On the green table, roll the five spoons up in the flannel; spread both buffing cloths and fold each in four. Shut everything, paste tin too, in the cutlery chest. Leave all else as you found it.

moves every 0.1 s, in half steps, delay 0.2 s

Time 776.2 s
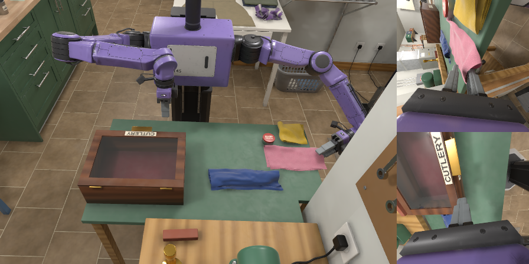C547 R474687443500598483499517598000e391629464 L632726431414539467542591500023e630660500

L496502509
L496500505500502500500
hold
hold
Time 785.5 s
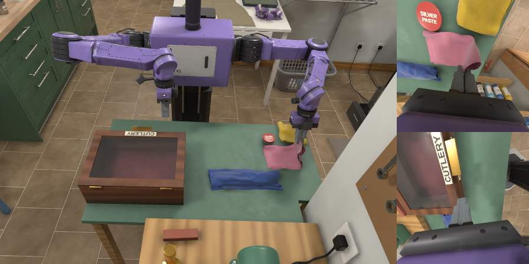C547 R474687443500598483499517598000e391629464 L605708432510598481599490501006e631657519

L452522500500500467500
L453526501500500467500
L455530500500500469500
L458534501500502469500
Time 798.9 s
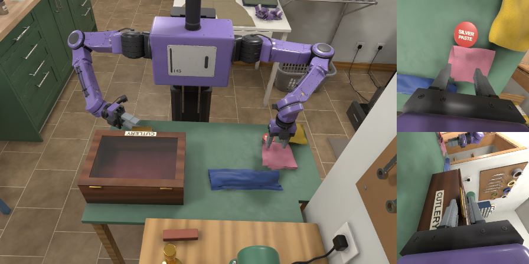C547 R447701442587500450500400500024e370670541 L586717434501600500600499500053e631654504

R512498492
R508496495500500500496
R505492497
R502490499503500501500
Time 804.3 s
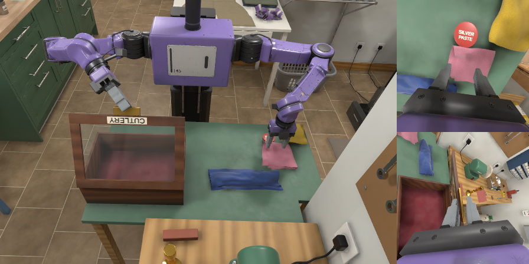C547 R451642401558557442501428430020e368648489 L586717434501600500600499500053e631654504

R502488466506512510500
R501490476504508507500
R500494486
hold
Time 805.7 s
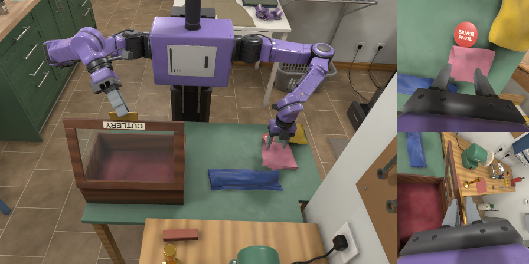C547 R451639392546566441501433426020e374643477 L586717434501600500600499500053e631654504

R499496484503504505500
R501496483503504505500
R499496484503504505500
R500498486502506506500
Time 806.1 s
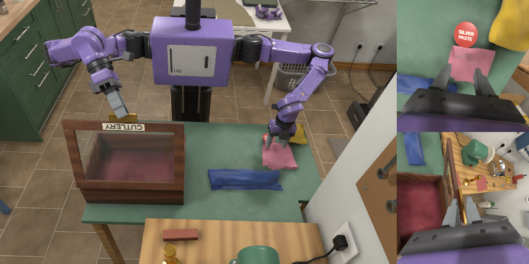C547 R451639390543568441501434425020e377642475 L586717434501600500600499500053e631654504

R500498486
R499498484500506504500
R501498483503504505500
R501498483503504505500
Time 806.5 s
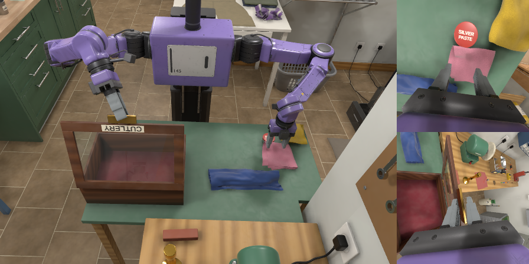C547 R451638388539570441501435424020e378640473 L586717434501600500600499500053e631654504

R501498483503504505500
R499498484503504505500
R500498486503504505500
R500498486503504505500
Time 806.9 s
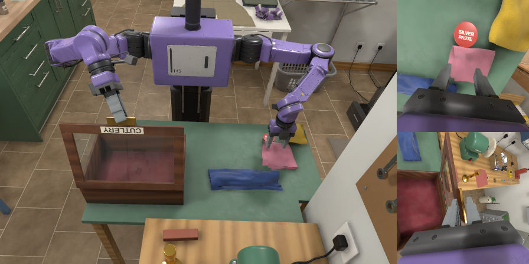C547 R451638385536573441501437422020e381638470 L586717434501600500600499500053e631654504

R499498484503504505500
R499498484502504503500e515496483
R499498484502504503500
R502498485502504503500
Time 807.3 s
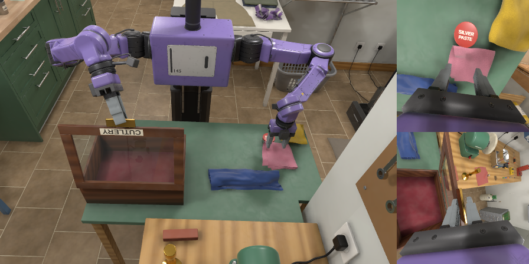C547 R451638383533575442501438421020e383637468 L586717434501600500600499500053e631654504

R499498484503504505500
R499500484503504505500
R501500483503504505500
R500500486503504505500
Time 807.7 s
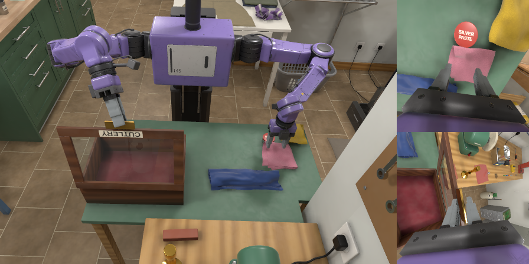C547 R451637381530576443501440420020e385636466 L586717434501600500600499500053e631654504

R502500485502504506500
R500498486503504505500
R501498483
R499498484503504505500
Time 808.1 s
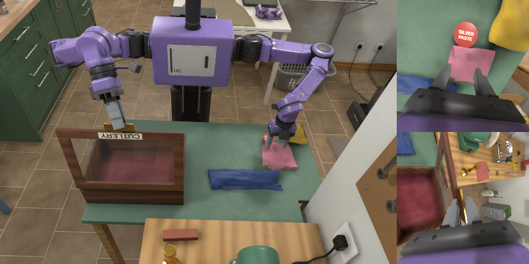C547 R451637378526578443501441419020e388634464 L586717434501600500600499500053e631654504

R499500484
R500500486503504505500
R500500486503504505500
R500500486
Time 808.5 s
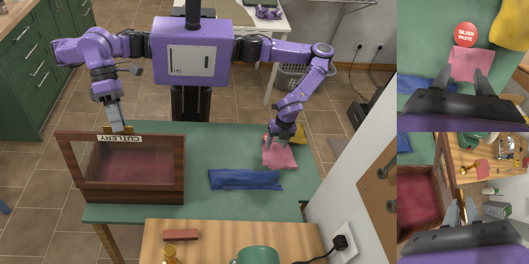C547 R451637376523580444501443418020e390633462 L586717434501600500600499500053e631654504

R502500485503502505500
R501500483503502505500
R499500484503504505500
R499500484e517496489
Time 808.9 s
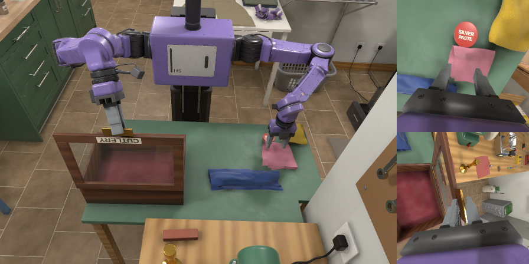C547 R451637373520581446501444417020e393631460 L586717434501600500600499500053e631654504

R500500486500504504500e517502486
R500500486502502503500e517500489
R500500486502502503500e519498488
R499500484502502503500
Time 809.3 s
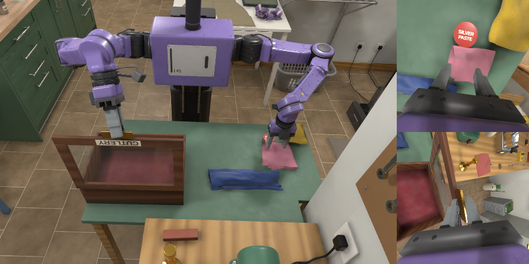C547 R451637371517583446500445416020e396631458 L586717434501600500600499500053e631655504

R499500484502502503500
R499500484502502503500
R499502484502502503500
R502502485502502503500
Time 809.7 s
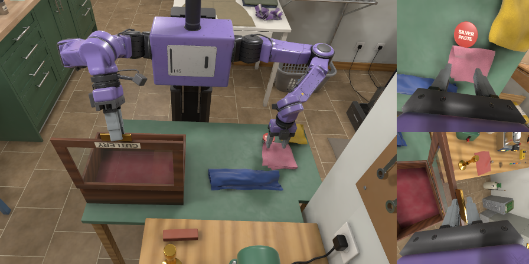C547 R451637368515584447500447415020e399630457 L586717434501600500600499500053e631655504

R500502486502502503500
R500502486502502503500
R500502486502502503500
R499502484502502503500
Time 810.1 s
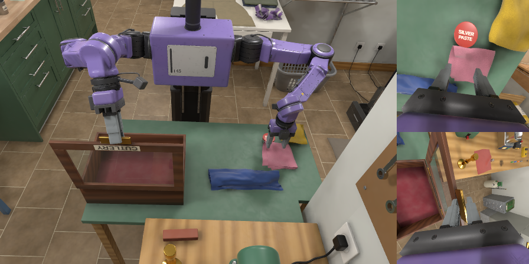C547 R451637366513585449501448415020e402629456 L586717434501600500600499500053e631655504

R501502483502502503500
R499502484502502503500
R499502484502502503500
R500502486502502503500
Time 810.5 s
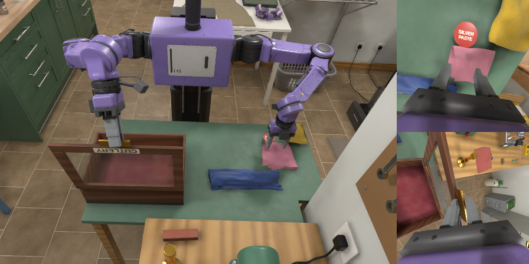C547 R451638364511586450501449414020e405628454 L586717434501600500600499500053e631655504

R499502484502502503500
R500504486502504503500
R500504486502502503500
R500502488502502503500
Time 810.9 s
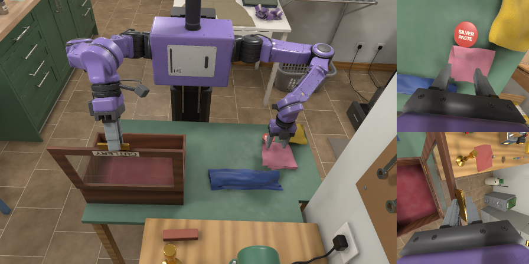C547 R451638361509587451501451413020e409628453 L586717434501600500600499500053e631655504

hold
hold
R500502496
hold
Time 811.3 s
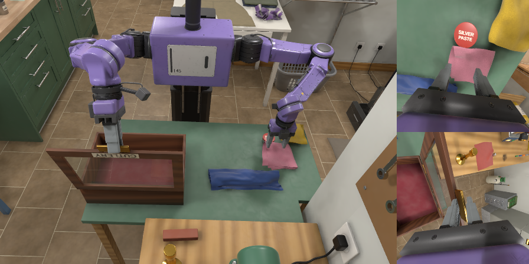C547 R451638360507587452500452412020e411627452 L586717434501600500600499500053e631655504

hold
R500496500
R499490503
R498480508
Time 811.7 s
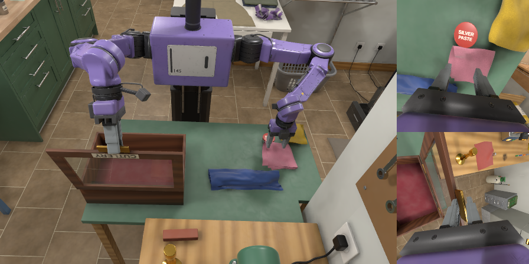C547 R451638360507587452500452412020e411627452 L586717434501600500600499500053e631655504

R498472511e498494504
R497468514497500499500
R499470513
R499476513
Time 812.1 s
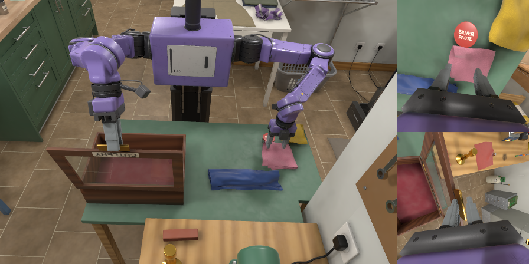C547 R451635361507587452500452412020e411626453 L586717434501600500600499500053e631654504

R498480511
hold
hold
hold
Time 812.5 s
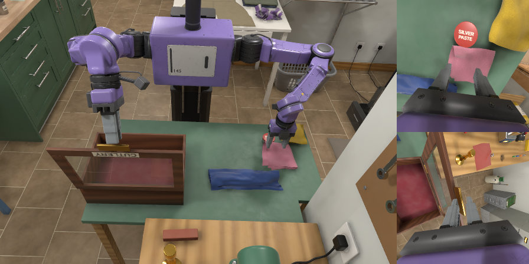C547 R451632363507587451500451413020e410624454 L586717434501600500600499500053e631654504

hold
R504498507502494503503 L501498497500504500503
R511498514503486508504 L501496494500508500500
R521500525506476513500 L500492488500514500500
R527502531506470517500 L499490487500520500500
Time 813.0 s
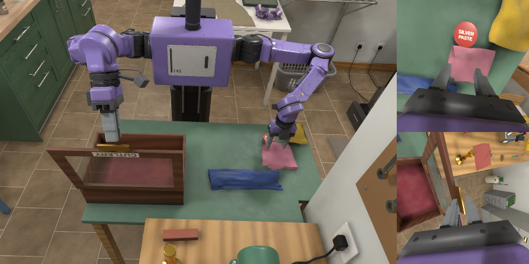C547 R451631364507587452502451413024e411624454 L586717434501600500600499499056e631654504

R531502537508464521500 L498488482500524500500
R532502539511462524504e514498496 L498488482500526500504
R535502540511460524500 L499488479500526500500
R536504538511458524500 L500488481500526500500
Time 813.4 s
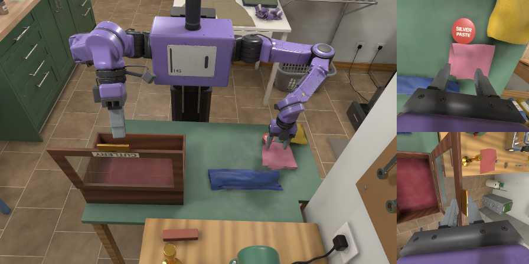C547 R455631368506589456520455413028e411623454 L586716431500600500599500489060e630654502

R537504536512458526500 L500490481500526500500
R537504536512458526504 L498492482500526500500
R539504535511458521500 L497494481500526500500
R539504532510458520503e525500494 L498494482500526500504e498506485
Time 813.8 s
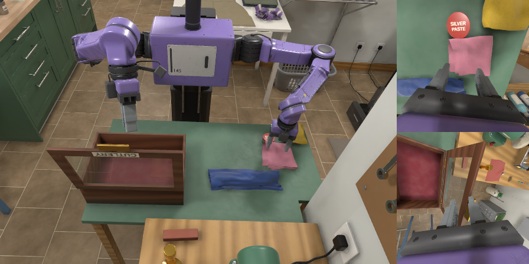C547 R460632374503592462545465418032e415622453 L586714428500600500597500475060e630653499

R542508528510456515500 L498496482500524500500
R543514527509454513503 L496496483500522500504
R543520527508452512500 L498496482500522500500
R545524526508452512503 L498496482500522500500
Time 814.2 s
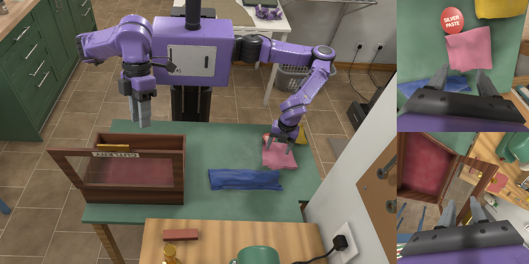C547 R467633379501594467567475430038e418622452 L585713425500600500592500461066e629654496

R545528526509452511500e516518488 L498498485500522500500
R544532524509454511503 L498498485500522500500
R546538523508454512500 L499498484498522501500
R546542523508454512503 L498498482498522501504
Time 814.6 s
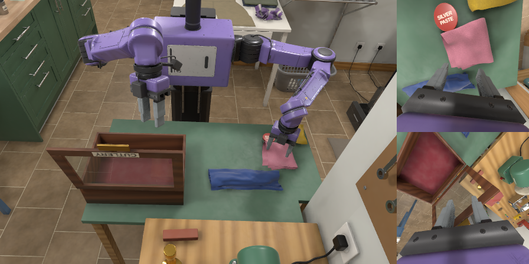C547 R474636383503596472584482449044e420624450 L585713423500600500587500451066e629653494

R546544523508454512500 L496498483500522500500
R546546523509452513503e524528485 L498498485500522500505
R544546521508452512500e525528484 L498498485500522500500
R546548520509452511503e528530484 L499498484500522500500
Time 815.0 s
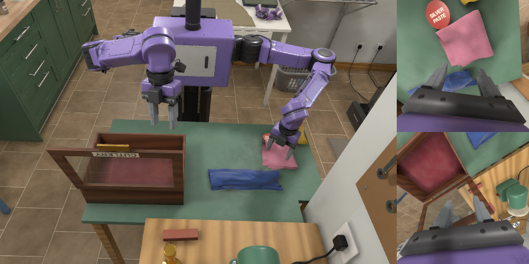C547 R481643387503597477595490471050e423628448 L585712420500600500580500440071e628653492

R543548520509454511500e528530484 L498498482500522500500
R543550520508454512503e530534483 L498498482500522500503
R542548518508454512500 L496500483500522500500
R542548518506452510504 L498500485500524500500
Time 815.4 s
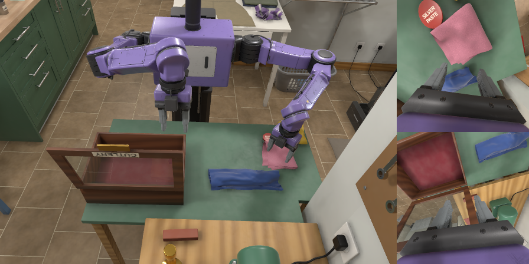C547 R488651390502598482600497497056e427633446 L585712417500600500572500431074e627653489

R544548517505452508500 L499500484500524500500
R544548517506452506503e522522493 L498500482500524500503
R546548516506452506500e523524495 L498500482500524500500
R545550514505452504504e526530493 L497500481498524501500
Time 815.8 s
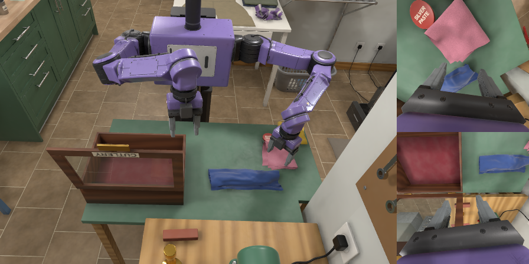C547 R495658393501599486597502523063e431638444 L584712415500600501563501422077e626653487

R545552514505452504500e532538491 L497500481498524501500
R545552514503452505504e533544493 L499502479500524500500
R545554514503452505500 L497502481499524498500
R545558514503450505504 L498502482499524498504
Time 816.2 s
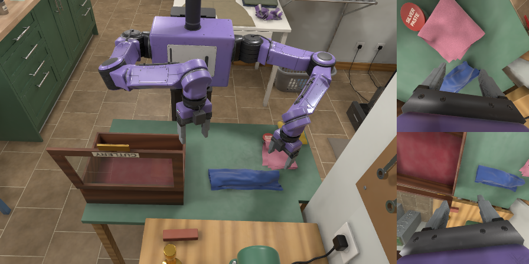C547 R502666395502599489588504547071e436643443 L584712412499600500552501415077e625653484

R544560513505450504500 L498502482500524500500
R542562514505450504504 L498502482500524500503
R541564512505452504500e533552500 L497504481500524500500
R538566511505452504504e534556505 L498504482500524500500
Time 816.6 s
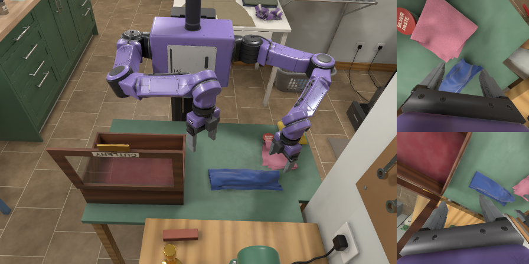C547 R509675397501600492572505570079e442650443 L584713409500600500540500408082e624654482

R536568512504452502500e534558505 L498504482500524500500
R534572512504452502503 L498504482498526501500
R533576510504452502500 L499504484498526501503
R530580509504452502503e526542507 L500504486498524501500
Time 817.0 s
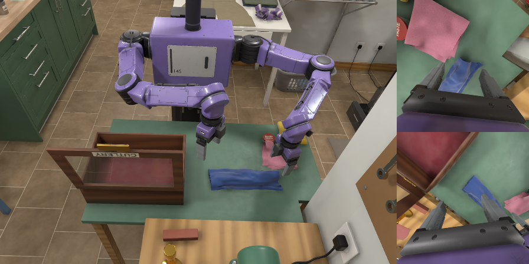C547 R515686399501600495551504586086e447658443 L584713406500600501527501404082e623654479

R526586507504452502500 L499506487499524498500
R523592507504452502500 L499508487499524498500
R518592505503454501500 L497508488500522500500
R516588506503458501503e519552514 L498508489500520500500
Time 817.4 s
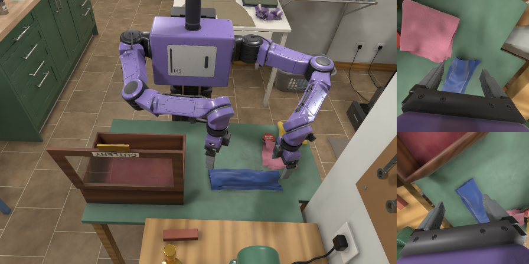C547 R520699401500600498526502596089e451665445 L584714403500600500514500401085e622654478

R513574506503466501500e516542514 L497506492500516500500
R510558505503474501500e515534512 L500506496500514500500
R506536501
R503518501500492500500
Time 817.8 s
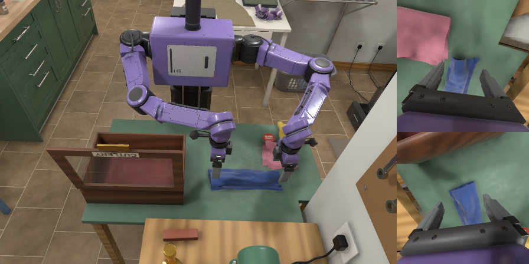C547 R523712401500600500504500600092e453672447 L583716402500600500503500400085e621655476

hold
hold
hold
hold
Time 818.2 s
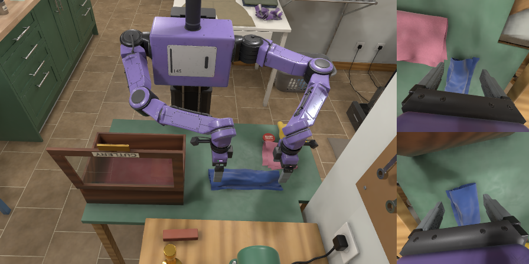C547 R523716402500600500499500600092e454674447 L583716402500600500500500400085e621655476

R500500500
R500504500 L499502498
R500508500 L499506498
R498514501 L499514498
R498522501 L499522498
R498528501 L499528498
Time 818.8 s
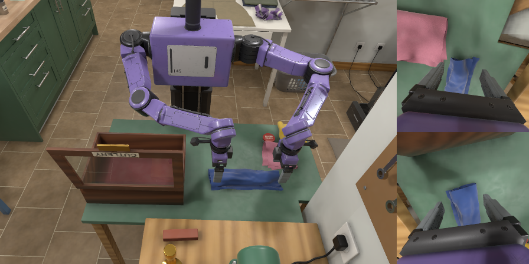C547 R523717402500600500499500600092e454674447 L583717401500600500500500400085e621655476

R501532502 L498532497
R501534502 L498534497
R501536502499502498500e502520506 L498534497
R500536500e501522509 L499534498
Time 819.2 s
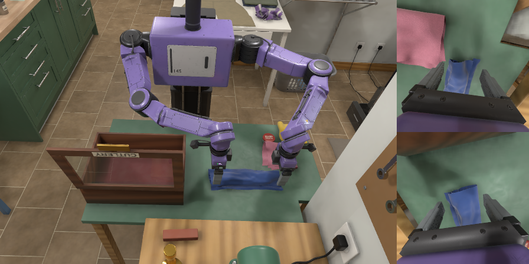C547 R523721402500600500499500600092e454676448 L583722401500600500500500400085e620657475

R500536500 L499534498e496518498
R499534498 L499534498e497514495
R501530497 L499530498e497512495
R500526496 L501526497e497508495
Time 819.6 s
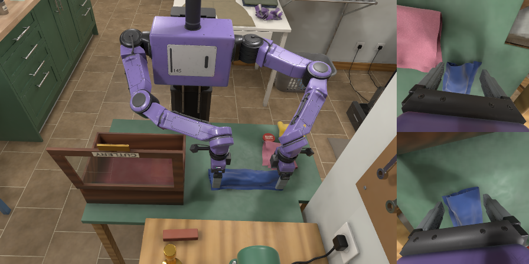C547 R523727402501600500500500600092e454679449 L583727401500600501500501400085e620658475

R500518493 L501518497e498506497
R498514494 Le498508501
L500508500
hold
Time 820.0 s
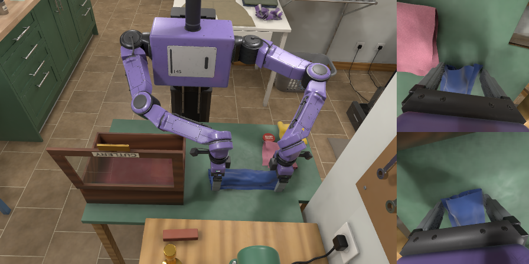C547 R523731401501600500500500600092e455681450 L583731400500600500500500400085e619660474

hold
R500500500500500500493 L500500500499500498490
L498498501499500498490
hold
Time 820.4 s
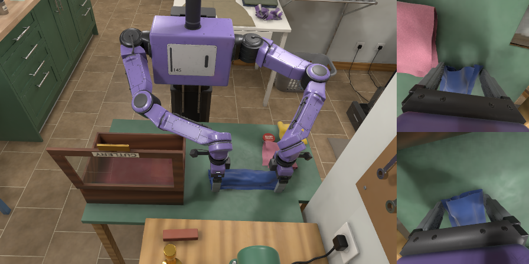C547 R523731401501600500500500600087e455680450 L583731400500600500500500400080e619660474

R500498500500500500497
hold
L500500500
R500500500500500500490 L500500500500500500492
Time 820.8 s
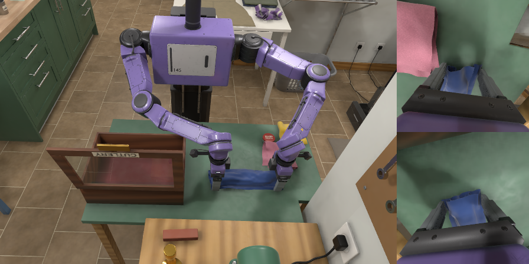C547 R523731401501600500500500600082e455680450 L583731400501600500500500400075e619660474

R498500501500500500490
R498500501500500500503
hold
hold
